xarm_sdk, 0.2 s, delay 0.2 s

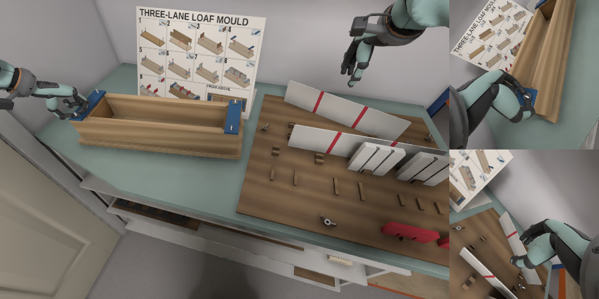R 575 -273 232, 0 0 -100, 98 -18 0, 36, tips 12 15 104, 18 64 105, 3 64 105. L 599 408 98, 0 0 -100, -71 71 0, 6, tips 15 -26 91, 15 -50 92, 5 -37 55. Base. Head 0 40. Camera 166 1 465, 64 0 -76, 0 -100 0
right.set_servo_cartesian([575.1, -272.9, 232.0, -179.8, 0.1, 79.9])
right.set_gripper_position(384)
right.move_thumb(12.5, 14.7, 104.2)
right.move_index(18.2, 63.6, 105.4)
right.move_middle(3.4, 63.8, 105.1)
left.set_servo_cartesian([599.1, 408.2, 98.0, -180.0, -0.1, -135.1])
left.set_gripper_position(60)
left.move_thumb(14.9, -25.5, 90.9)
left.move_index(15.3, -50.1, 91.7)
left.move_middle(5.4, -37.5, 55.2)
base.move(0.0, 0.0, 0.0)
head.move(0.0, 40.1)

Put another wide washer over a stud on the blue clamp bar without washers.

right.set_servo_cartesian([575.1, -273.0, 232.1, -179.8, 0.0, 79.9])
right.set_gripper_position(385)
right.move_thumb(12.4, 14.8, 104.2)
left.set_servo_cartesian([599.3, 408.3, 97.8, -180.0, -0.1, -135.2])
left.set_gripper_position(81)
left.move_thumb(14.9, -23.5, 91.0)
left.move_index(15.4, -51.1, 91.7)
left.move_middle(5.4, -37.5, 55.7)
base.move(0.0, 0.2, 0.0)
head.move(-0.1, 40.0)
